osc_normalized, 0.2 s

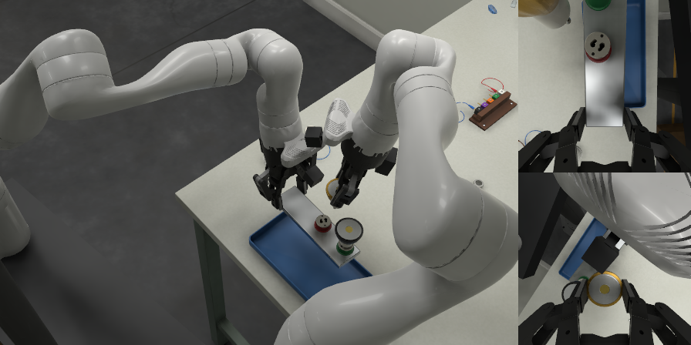R 462 -227 212, -11 18 -98, 89 45 -2, 48. L 449 -125 113, -4 -20 -98, -98 20 0, 53. Camera -112 -525 1073, 46 39 -79, 65 -76 0

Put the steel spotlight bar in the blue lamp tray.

[-0.088, 0.046, -0.100, 0.000, 0.000, 0.000, 0.10, 0.000, 0.000, 0.000, 0.000, 0.000, 0.000, -0.02]
